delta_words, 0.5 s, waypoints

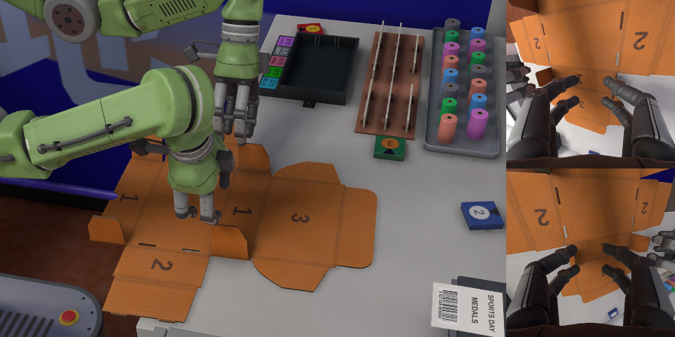R -72 700 789, 9 92 37, 21 -38 90, 37, tips 18 -27 147, 18 26 147, -18 26 147, -18 -26 147. L -36 698 946, -7 93 -37, 21 38 90, 36, tips 18 26 147, 18 -26 147, -18 -26 147, -18 26 147. Base. Camera 805, 0 63 77, 100 1 0

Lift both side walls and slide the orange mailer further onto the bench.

R left 134 down 24 near 99 tipaway 9 tipright 2 close 1t500501500i500501500m500500500r500499501 L left 78 down 25 away 146 tipnear 9 tipleft 3 open 1i500500500m500500500r500500500 B500500500
